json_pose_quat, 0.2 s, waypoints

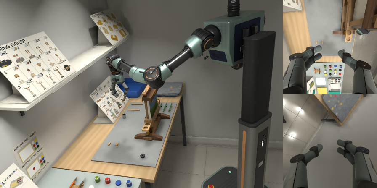R 553 -290 360, 43 -13 -89, 88 -14 45, 36, tips 0 -27 146, 12 26 146, -12 26 146. L 462 583 370, 0 -1 -100, -83 -56 1, 42, tips 0 30 146, 12 -29 147, -12 -29 146. Base. Camera -786 1166 992, 78 -46 -42, -56 -81 -15
{"right": {"position": [0.553, -0.290, 0.360], "rotation": [0.195, 0.743, 0.628, 0.124], "gripper": 0.036, "thumb": [0.000, -0.027, 0.146], "index": [0.012, 0.026, 0.146], "middle": [-0.012, 0.026, 0.146]}, "left": {"position": [0.462, 0.583, 0.370], "rotation": [0.005, 0.884, -0.467, 0.001], "gripper": 0.042, "thumb": [0.000, 0.030, 0.146], "index": [0.012, -0.029, 0.147], "middle": [-0.012, -0.029, 0.146]}, "base": [0.000, 0.000, 0.000]}

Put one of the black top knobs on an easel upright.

{"right": {"position": [0.553, -0.288, 0.361], "rotation": [0.196, 0.743, 0.628, 0.124], "gripper": 0.037}, "left": {"position": [0.439, 0.588, 0.325], "rotation": [0.009, 0.884, -0.468, 0.008]}}
